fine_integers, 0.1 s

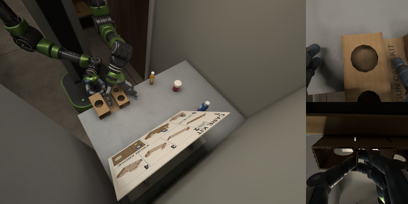R 561 -20 31, 99 0 10, 1 99 -11, 0, tips 0 -7 144, 12 8 147, -12 4 145. L 641 67 23, 55 -4 -83, -18 -98 -7, 115, tips 0 67 145, 12 -66 147, -12 -66 147. Base. Camera 1004 -68 687, -35 34 -88, 57 81 9
56080,-1956,3101,-834,14660,-897,0,0,-727,14417,1152,795,14652,-1151,429,14487,64064,6684,2278,-29738,3077,-9032,11535,0,6683,14510,1151,-6556,14685,-1152,-6569,14659,0,0,0

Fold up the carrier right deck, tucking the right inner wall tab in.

56112,-2074,2967,-1158,14849,-1171,0,0,2102,12613,1152,-1754,13279,-1151,-1525,13360,64008,6774,1644,-29479,3166,-8860,11278,0,6381,14710,1152,-6587,14677,-1152,-6582,14725,7,14,1
